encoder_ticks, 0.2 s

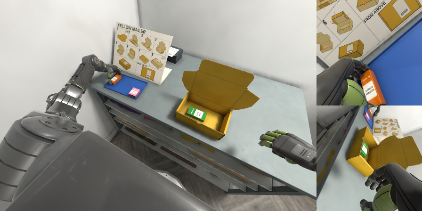R joints 1 37 11 123 70 -79 -64, 418 -264 132, 45 -2 -89, 25 96 11, 30, tips 14 24 124, 21 69 125, 4 69 125, -13 70 122, -27 72 109. L joints 25 51 -1 54 61 -56 -31, 503 611 26, 0 5 -100, -100 -2 0, 80, tips 15 -1 124, 21 -96 125, 4 -97 125, -13 -91 122, -27 -90 109. Torso joints 448. Base. Head 29 54. Camera 85 37 607, 51 29 -81, 49 -87 0
2062,2470,2168,3444,2844,1144,1324,30,14,24,124,21,69,125,4,69,125,-13,70,122,-27,72,109,2335,2632,2041,2663,2739,1410,1692,80,15,-1,124,21,-96,125,4,-97,125,-13,-91,122,-27,-90,109,448,0,0,2048,2381,2665

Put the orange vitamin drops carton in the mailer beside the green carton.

2062,2470,2169,3444,2845,1144,1324,30,14,24,124,21,69,125,4,69,125,-13,70,122,-27,72,109,2333,2647,2043,2693,2737,1388,1716,65,15,-15,125,21,-87,126,4,-93,125,-13,-91,122,-28,-92,108,448,0,0,2048,2380,2665
